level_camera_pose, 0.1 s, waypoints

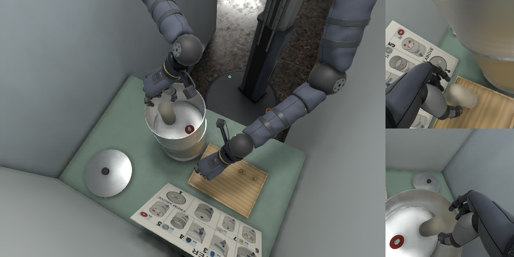R -139 653 334, 0 100 0, -97 0 -23, 35, tips 15 12 125, 15 81 125, 6 44 74, -10 40 66, -21 39 59. L 4 870 161, 0 100 0, 91 0 41, 41, tips 15 -9 125, 15 -85 125, 6 -44 74, -10 -41 66, -21 -39 60. Base. Camera 995, -6 94 34, 100 6 0
R465663334500600500403500477035t500500500i500500500m500500500r500500500l500500500 L501718290500600500591500541041t500500500i500500500m500500500r500500500l500500500 B500500500

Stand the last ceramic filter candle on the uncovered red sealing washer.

R465663333499600501403500477036i500501500 L501722290500600500591500541041l500501499
